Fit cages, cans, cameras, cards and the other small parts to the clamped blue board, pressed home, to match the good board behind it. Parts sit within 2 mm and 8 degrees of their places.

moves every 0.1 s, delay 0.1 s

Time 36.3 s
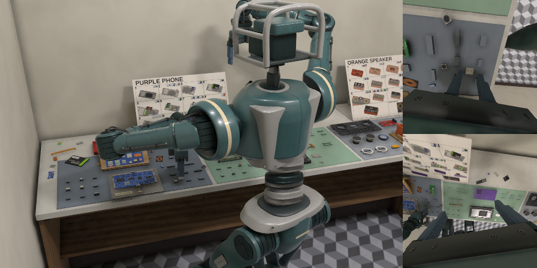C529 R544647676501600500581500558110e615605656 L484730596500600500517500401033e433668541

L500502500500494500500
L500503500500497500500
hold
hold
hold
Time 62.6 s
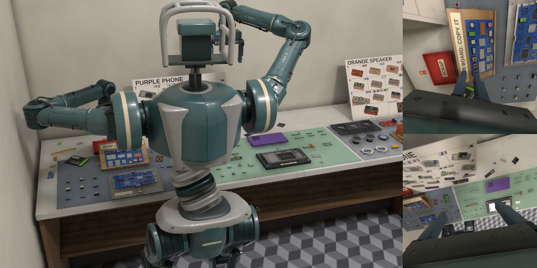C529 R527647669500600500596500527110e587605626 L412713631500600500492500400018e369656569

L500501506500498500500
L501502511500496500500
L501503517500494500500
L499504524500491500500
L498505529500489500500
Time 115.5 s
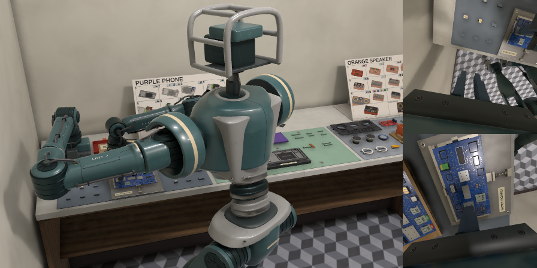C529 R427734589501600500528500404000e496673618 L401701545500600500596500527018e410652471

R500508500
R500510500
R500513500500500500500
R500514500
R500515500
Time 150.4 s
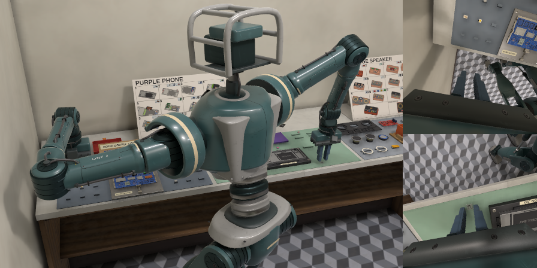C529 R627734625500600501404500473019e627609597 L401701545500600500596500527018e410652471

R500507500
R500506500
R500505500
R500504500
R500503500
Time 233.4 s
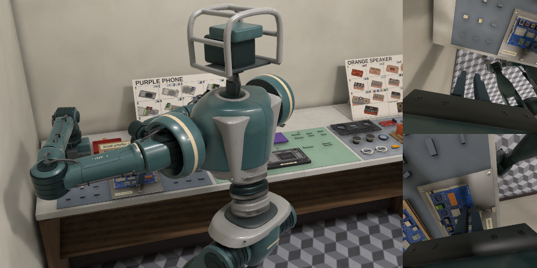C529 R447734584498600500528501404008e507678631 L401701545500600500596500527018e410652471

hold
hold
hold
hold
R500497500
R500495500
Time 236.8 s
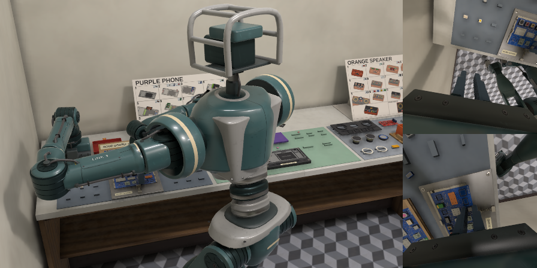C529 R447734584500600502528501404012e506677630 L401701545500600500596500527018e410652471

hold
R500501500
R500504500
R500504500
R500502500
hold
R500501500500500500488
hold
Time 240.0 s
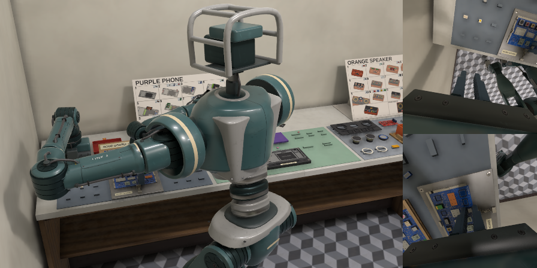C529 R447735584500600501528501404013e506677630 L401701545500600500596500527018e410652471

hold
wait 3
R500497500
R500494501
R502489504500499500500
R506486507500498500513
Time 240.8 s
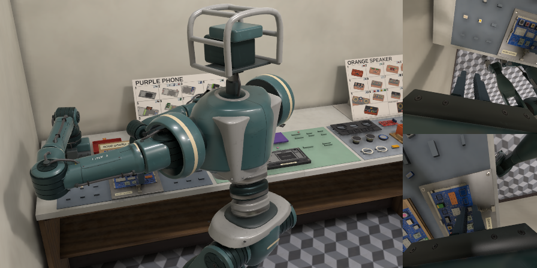C529 R447733585500600501528501404013e506677630 L401701545500600500596500527018e410652471

R513486514500497500500
R520488521500496500500
R527489528500495500500
R532491531500494500500
R536493533500493499500
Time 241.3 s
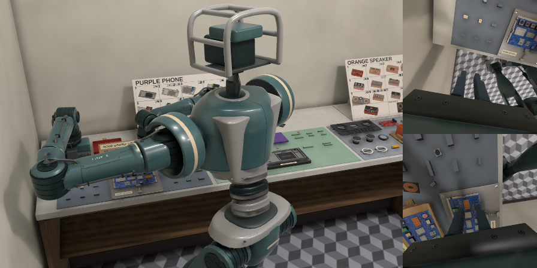C529 R455726593500600501534502406026e514673640 L401701545500600500596500527018e410652471

R539494534500493499500
R541495534500492500500
R542496533500492500500
R543497532500493499500
R544498530500493499500
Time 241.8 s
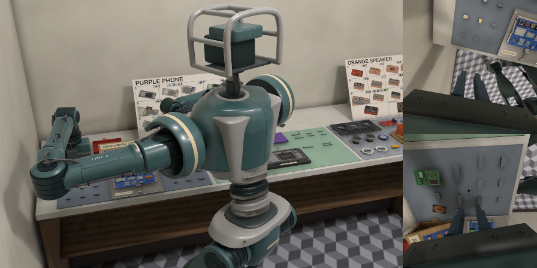C529 R479723613499600501548501412026e543669656 L401701545501600500596500527018e410652471

R545499529500493500500
R545499528500493500500
R545499527500493499500
R547499526500493499500
R548500525500492499500
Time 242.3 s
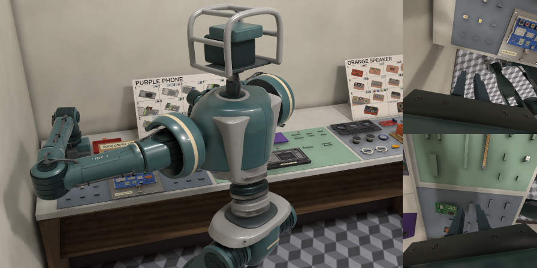C529 R503722628500600501559501419026e574663659 L401701545501600500596499527018e410652471

R548500525500492500500
R548500524500493500500
R549501522500493499500
R550502520500493499500
R550502519500493500500
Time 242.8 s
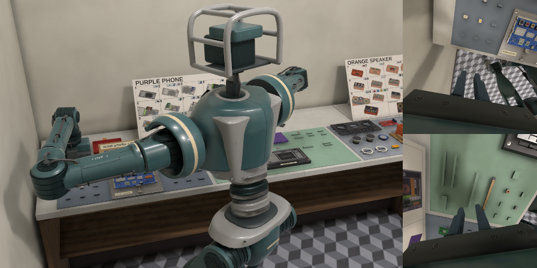C529 R526722639499600500568500427026e599656651 L401701545501600500596500527018e410652471

R551502518501492500500
R551502517501492499500
R551503515500493499500
R551504515500493500500e528480461
R552505513500492500500e523481462
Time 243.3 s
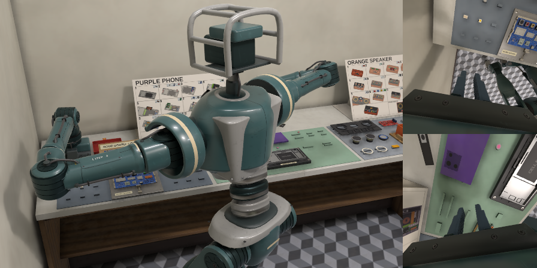C529 R556723649500600500578500438026e625641628 L401701545500600500596500527018e410652471

R551506511500492500500e518483465
R548507509500493499500e513485471
R542508507500494499500e509488477
R534510504500495499500e505492485
R525511502500496500500
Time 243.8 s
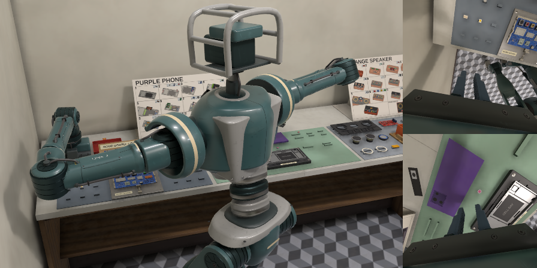C529 R579726654500600500585500447026e631634615 L401701545500600500596500527018e410652471

R515510502
R507509501500499500500
R502505500
R500502499
hold
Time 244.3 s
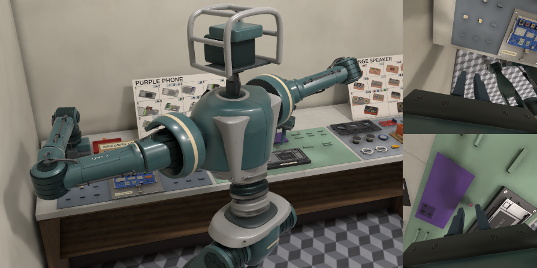C529 R586731654499600500587501451026e631633613 L401701545500600500596500527018e410652471

hold
hold
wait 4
R500504500500500500492
R501508500
R502510501
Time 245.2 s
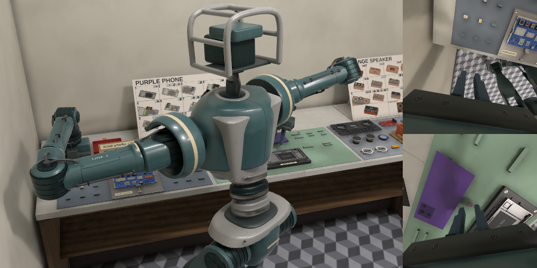C529 R586732654499600500587501451018e631633613 L401701545500600500596500527018e410652471

R502510501
R501509500
R500507499
R500505500
R500505500
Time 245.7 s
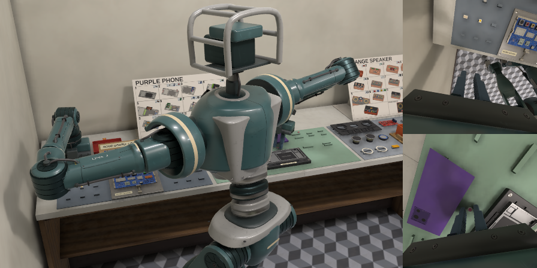C529 R587737654499600500587500451018e630634616 L401701545500600500596500527018e410652471

R500504500
R500503500
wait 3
R500501500
R500499500
R500498500
hold
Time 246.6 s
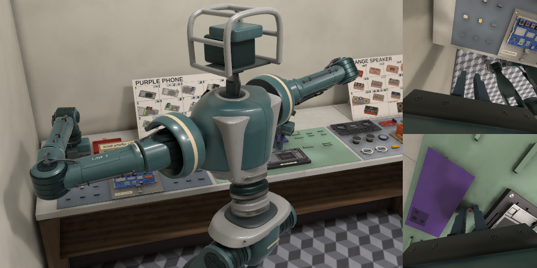C529 R587738654500600500587500451018e630634617 L401701545500600500596500527018e410652471

hold
R500500500500500500482
hold
hold
hold
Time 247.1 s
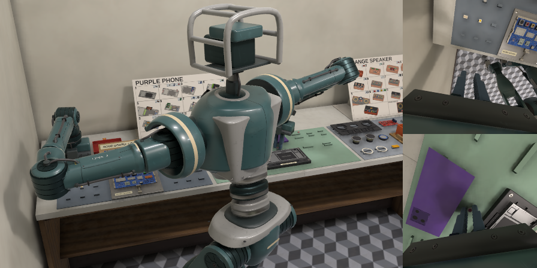C529 R587737654500600500587500451011e630634616 L401701545500600500596500527018e410652471

hold
hold
R500497500
R500493500
R498488500500499500500
R494483500500498500500
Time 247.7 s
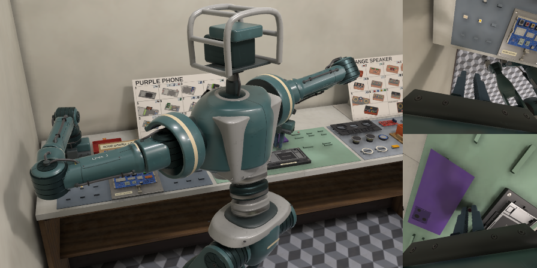C529 R586734654500600500587500451010e631633615 L401701545500600500596500527018e410652471

R484482499500497500500e501502498
R474484498500495500500e499506505
R463486496500494500500e495509515
R455488494500493500500e490513524
R450491491500492500500
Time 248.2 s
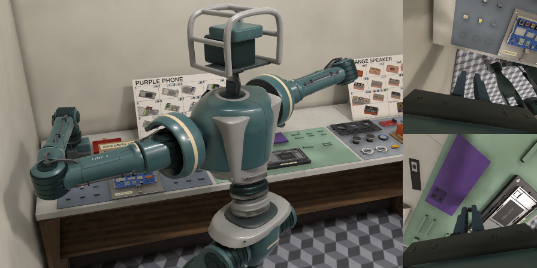C529 R574727653500600500591500458010e630635617 L401701545500600500596500527018e410652471

R448493488500492500500
R447494487500492500500
R447495486500492500500
R448496484500492500500
R448497482500492500500
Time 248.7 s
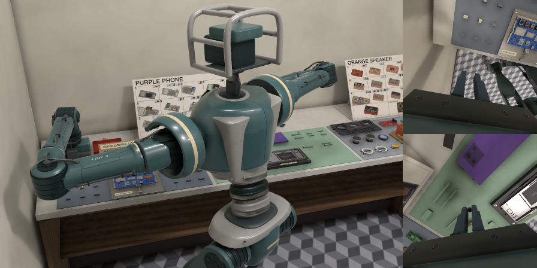C529 R543723646500600500596500474010e615648640 L401701545500600500596500527018e410652471

R449497480500492501500
R449498479500492501500
R450498478499492500500e445521528
R450499477500492500500e442516525
R451500475500492500500e440516519
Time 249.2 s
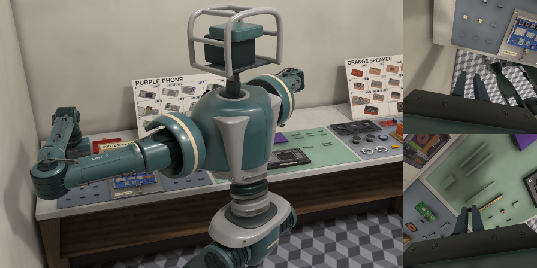C529 R519722636500600500599500487010e594658653 L401701546500600500596500527018e410652471

R452500473500491500500e439517513
R452500472500492500500e440515508
R453501471500492501500
R454502470500492501500
R455502468500492500500
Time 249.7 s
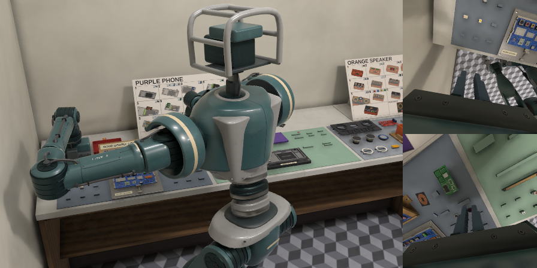C529 R491722620500600501600500503010e554667659 L401701545500600500596500527018e410652471

R456502467500492500500
R457503466500491500500
R458504464500491501500
R460506464500492501500
R464507465500493501500
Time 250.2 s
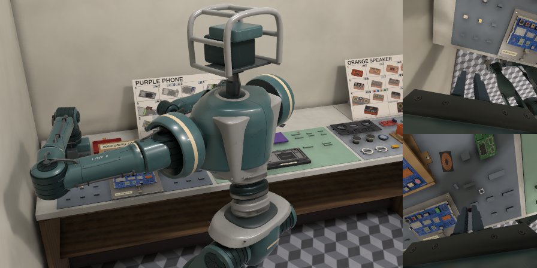C529 R470724603500600501598499517010e530671652 L401701545500600500596500527018e410652471

R470508469500494500500
R477510474500494500500
R483511480499496501500
R491511489499497501500
R496510496
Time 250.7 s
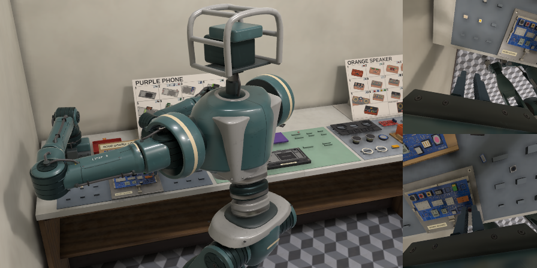C529 R457730589500600501596500527010e512674639 L401701545500600500596500527018e410652471

R499506499
hold
hold
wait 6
R500502500501500500500
R500504500
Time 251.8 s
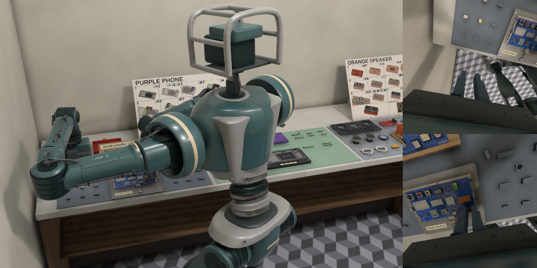C529 R457731589500600501596500528010e512674638 L401701545500600500596500527018e410652471

R500505499
R500505500
R500505500
hold
R500503500
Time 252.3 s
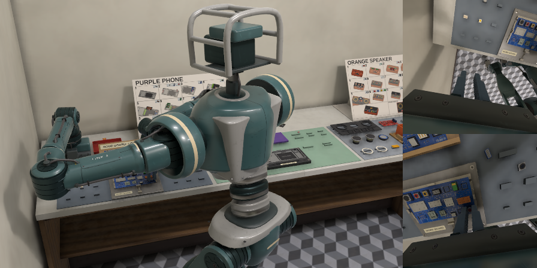C529 R457734589500600502596500528010e512675638 L401701545500600500596500527018e410652471

R500503500
R500504500
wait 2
R500502500
hold
R500501500
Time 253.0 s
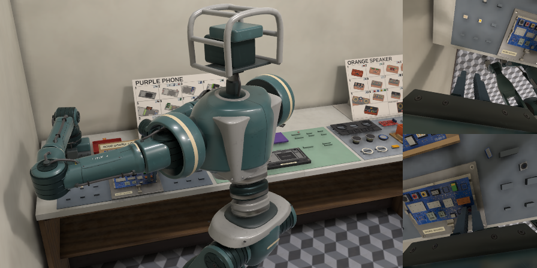C529 R457735589500600502596500528010e512676638 L401701545500600500596500527018e410652471

hold
hold
R500501500500500500510
R500501500500500500505
hold
R500501500
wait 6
R500498500 L500501501
R500495500 L499502502500502500505
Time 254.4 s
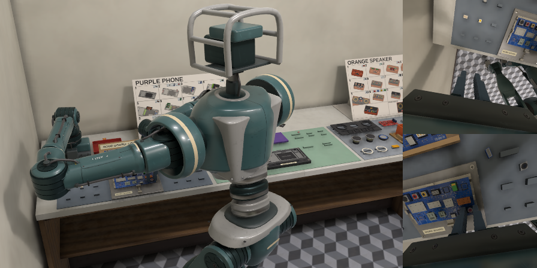C529 R457735589500600502596500528015e512676638 L401701545500600500596500527018e410652471

R501489501 L499503503500504500500
R503484504 L499504504500506500500
R508481511 L499505507500509500500
R514482517 L498507509500511500500
R520483525 L497509511500513500500
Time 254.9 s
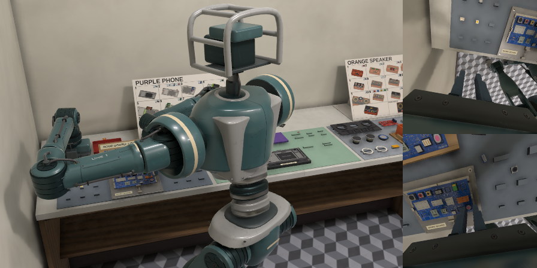C529 R458728591500600502596500528015e514673640 L400703547500600500598500518023e409653473

R524484531 L497509512500515500500
R527485535 L497509514500517500500
R529486537 L496510514500518500500
R531488537 L496511514501518500500
R531488538 L496511515501518500500
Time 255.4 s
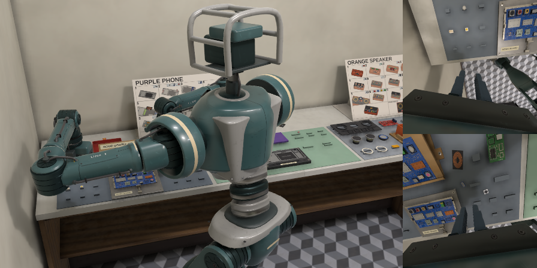C529 R471720607500600501596500528015e530667653 L398708554501600499599499489023e407655479

R530488538 L496510515500518501500
R530488538 L496510515500519501500
R530489538 L496510515500518500500
R531489538 L496510515500518500500
R530489538499500500500 L496509515500518500500
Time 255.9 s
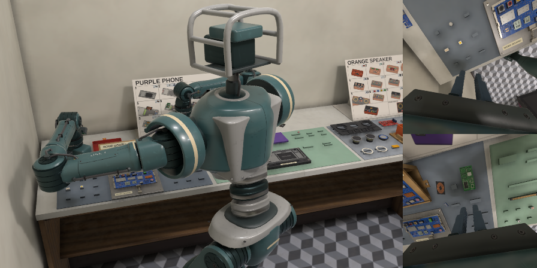C529 R487714627500600501596500528015e555661660 L396713562500600500590500457023e405658487

R530488538 L496509515500518500500
R530488538 L496510515500518500500
R530487537 L497511515500518500500
R529488536 L497510514501518500500e499501514
R527488534 L496510514501518500500
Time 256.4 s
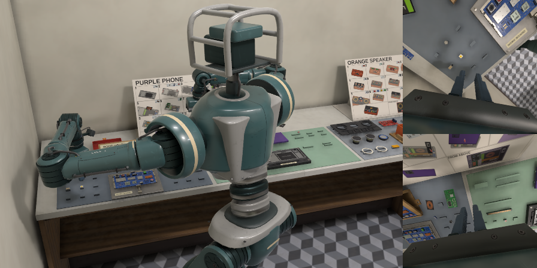C529 R505706649499600500596501528015e582655658 L394719571500600499568499427023e404661497

R523489529 L496511514500518500500
R519491524 L497513513500518500500
R514493518 L497513511500516500500
R510495512 L497512508500514500500
R505497506 L499510506500512500500
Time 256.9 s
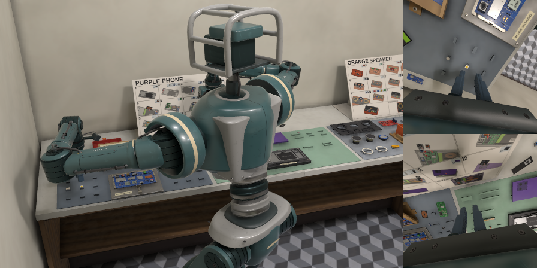C529 R515702662500600500596500528015e590653656 L393725577500600500544499410023e404662503

L499509503501510500500
L500507501501506500500
L500506500500503500500
L500503500
hold
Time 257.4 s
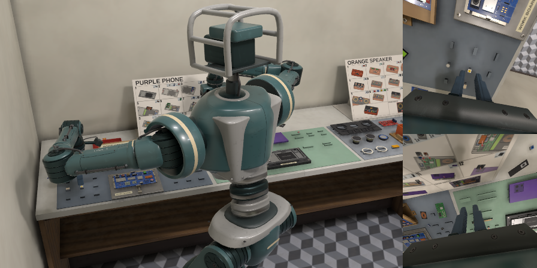C529 R516701663500600500596500528015e591652655 L392729579500600500530500405023e405664505

hold
L500500500
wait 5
L501504501501502500492
L501509501501503501500
L501509500
L501507500
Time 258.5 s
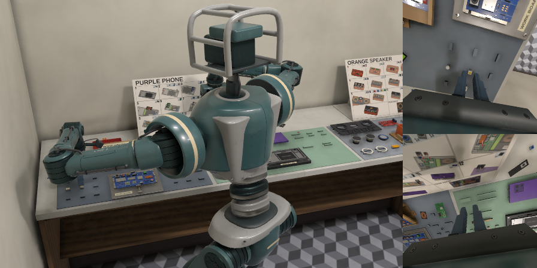C529 R516701663500600500596500528015e591652655 L392731579500600501528501404015e405665505

L500505500
L500505500
L500504500
L500503500
hold
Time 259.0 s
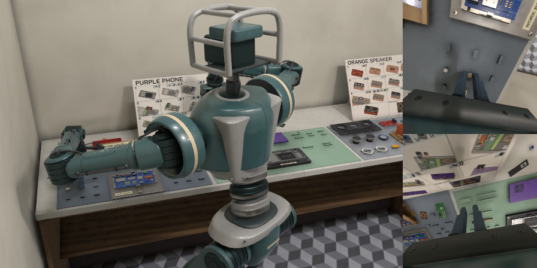C529 R516701663500600500596500528015e591652655 L393734579500600501527501404015e405666505

L500501500
L500500500501500500485
L500500500
hold
hold
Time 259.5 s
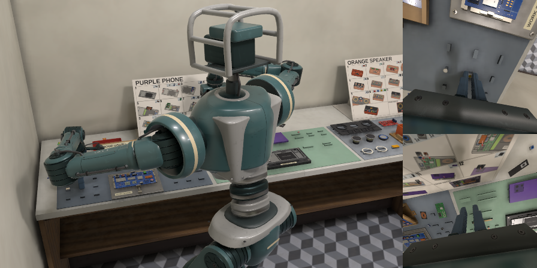C529 R516701663500600500596500528015e591652655 L393735579500600502527502404009e405667505

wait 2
L500498500
L500494500
L500489500
L502484501
L509481504
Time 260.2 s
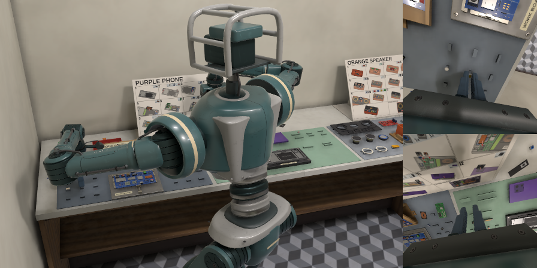C529 R516701663500600500596500528015e591652655 L393731579499600502527502404008e405666505

L518481508e498490505
L528484512
L535487514499500499500
L540492516
L543495517
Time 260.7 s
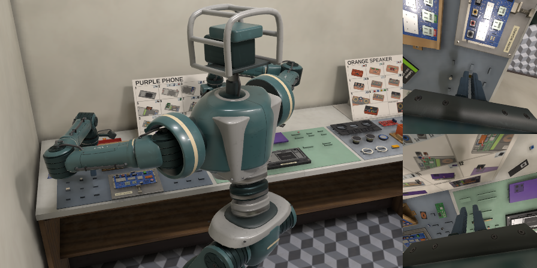C529 R516701663500600500596500528015e591652655 L406723584500600501528501404008e405662508

L544498517
L544499517
L544502517
L543504517500501500500
L539507516e509504527
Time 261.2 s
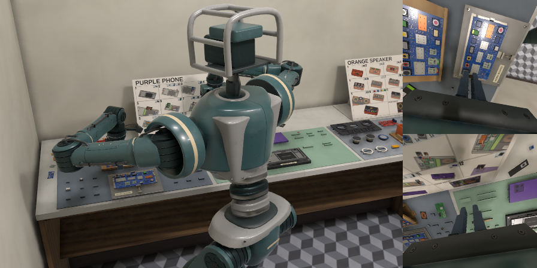C529 R516701663500600500596500528015e591652655 L429722594500600501527501404008e407665519

L534510514
L526513510500500500500
L518515507
L509513504
L503509501
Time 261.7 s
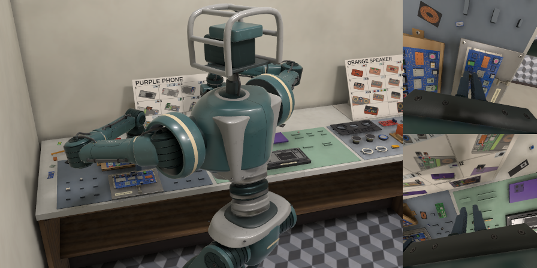C529 R516701663500600500596500528015e591652655 L444729599500600500527500404008e411669531

L500505500
hold
hold
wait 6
L500502500501500498500
L500503500501500496500
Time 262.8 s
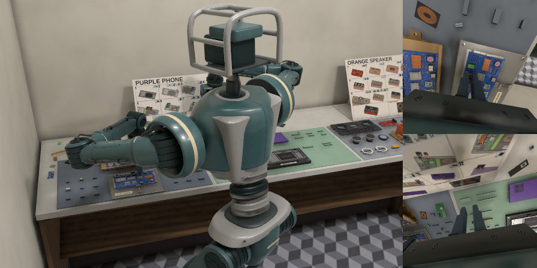C529 R516701663500600500596500528015e591652655 L444730600500600501527501404008e412670531

L500504499
L501505500
L501504500
L501503500
L500503500
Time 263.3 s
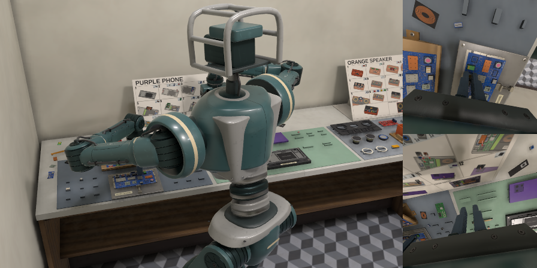C529 R516701663500600500596500528015e591652655 L444732599503600501527500404008e412671530

L500504500
L500505500
L500507500
L500509500
L500511500
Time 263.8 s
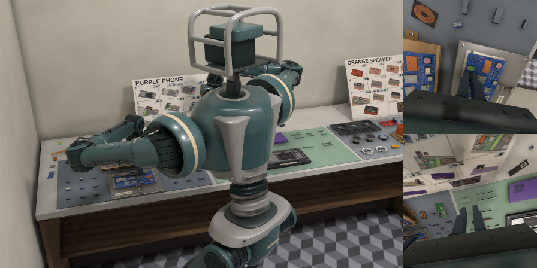C529 R516701663500600500596500528015e591652655 L444733599503600502527501404008e412672530

L500512500
L500513500500500499500
hold
hold
L500510500
L500507500
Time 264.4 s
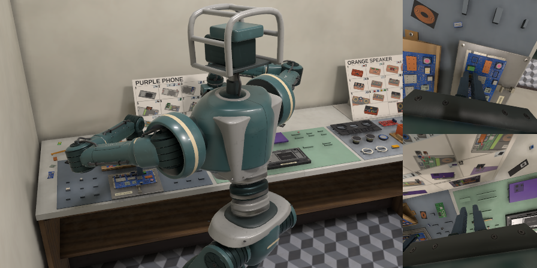C529 R517701663500600500596500528015e591652655 L444733599504600502527501404008e412672530

L500504500
L500502500
hold
hold
L500500500
hold
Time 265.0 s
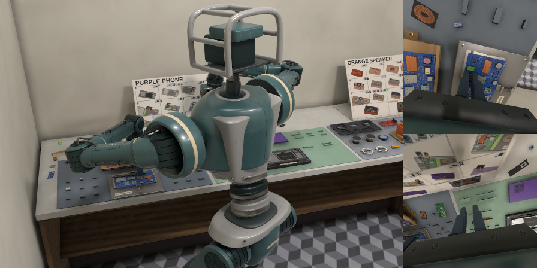C529 R516701663500600500596500528015e591652655 L444733599504600502527501404008e412672530

L500499500
hold
hold
L500500500
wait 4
L500501500500500500510
L500501500500500500505
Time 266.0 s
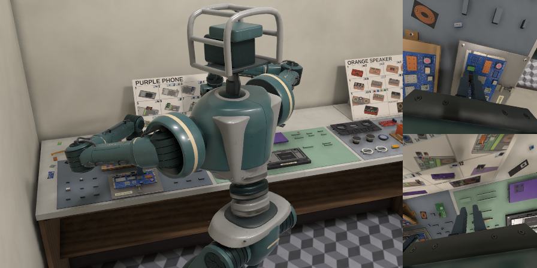C529 R516701663500600500596500528015e591652655 L444733599504600502527501404008e412672529

hold
hold
hold
L500499500
L500498500
hold
